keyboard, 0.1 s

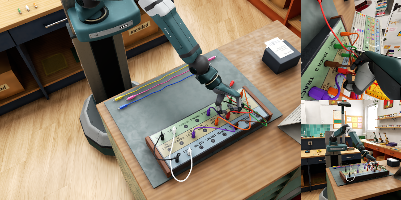R 232 1048 658, 2 74 -67, 100 0 3, 9, tips 18 30 106, 17 65 108, 6 44 77. Base. Camera 1147, -6 81 58, 100 7 0

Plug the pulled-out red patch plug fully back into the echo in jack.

> x1
